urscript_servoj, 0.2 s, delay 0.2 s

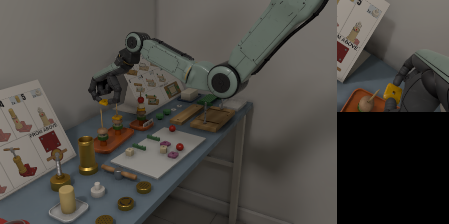R joints 7 29 80 10 -72 -5, 765 -23 167, 1 11 -99, 100 0 1, 15, tips 22 32 129, 23 79 130, 8 54 78, -13 51 69. Torso joints 720. Camera 38 876 577, 43 -83 -36, -89 -46 0
servoj([0.1209, 0.5024, 1.4007, 0.1722, -1.2619, -0.0837])
rq_move(221)
set_thumb([0.022, 0.032, 0.129])
set_index([0.023, 0.079, 0.130])
set_middle([0.008, 0.054, 0.078])
set_ring([-0.013, 0.051, 0.069])
set_torso([0.720])

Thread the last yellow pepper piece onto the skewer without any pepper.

servoj([0.0831, 0.4825, 1.4241, 0.1476, -1.2573, -0.0452])
rq_move(254)
set_thumb([0.022, 0.034, 0.128])
set_index([0.023, 0.075, 0.129])
